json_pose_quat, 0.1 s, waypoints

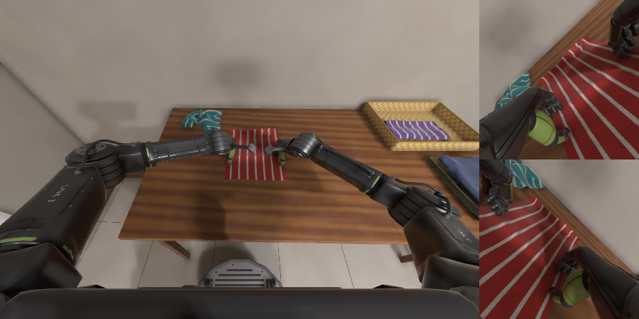R 555 -169 775, 1 0 -100, 99 11 1, 37, tips 15 21 124, 21 73 125, 4 73 125, -13 73 122, -27 76 109. L 560 34 777, 0 0 -100, -99 14 0, 37, tips 15 -21 124, 21 -73 125, 4 -73 125, -13 -73 121, -28 -75 109. Base. Head 0 52. Camera 97 -1 1354, 62 0 -79, 0 -100 0
{"right": {"position": [0.555, -0.169, 0.775], "rotation": [0.003, 0.667, 0.745, 0.003], "gripper": 0.037, "thumb": [0.015, 0.021, 0.124], "index": [0.021, 0.073, 0.125], "middle": [0.004, 0.073, 0.125], "ring": [-0.013, 0.073, 0.122], "little": [-0.027, 0.076, 0.109]}, "left": {"position": [0.560, 0.034, 0.777], "rotation": [0.000, -0.657, 0.754, -0.001], "gripper": 0.037, "thumb": [0.015, -0.021, 0.124], "index": [0.021, -0.073, 0.125], "middle": [0.004, -0.073, 0.125], "ring": [-0.013, -0.073, 0.121], "little": [-0.028, -0.075, 0.109]}, "base": [0.000, 0.000, 0.000], "head": [0.000, 0.906]}

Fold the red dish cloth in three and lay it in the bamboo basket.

{"right": {"position": [0.555, -0.170, 0.775], "rotation": [0.005, 0.670, 0.742, 0.004]}, "left": {"position": [0.562, 0.034, 0.778], "gripper": 0.038}, "base": [0.000, 0.001, 0.000], "head": [0.002, 0.905]}
